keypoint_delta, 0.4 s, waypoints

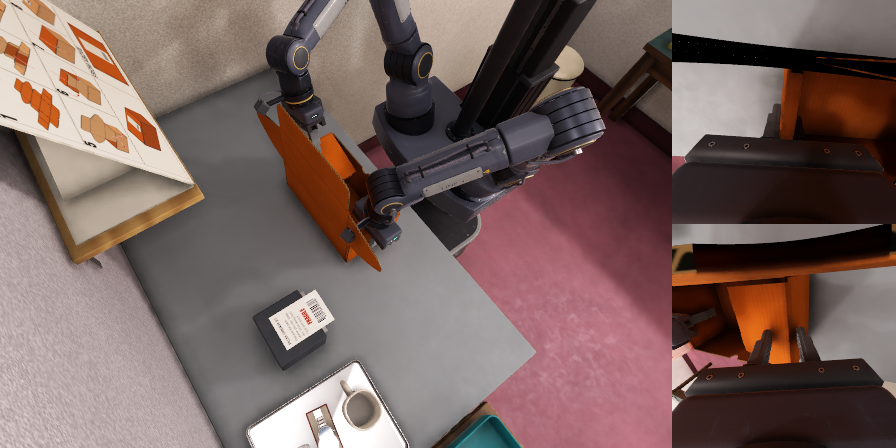R -20 760 577, 22 93 -30, -54 37 76, 36. L 126 838 368, 0 100 0, -58 0 81, 9. Base. Camera 1685, 5 90 44, 100 -5 0

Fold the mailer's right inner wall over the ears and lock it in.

R524510466457533560459499558 L500500500503501496497501504 B500500500
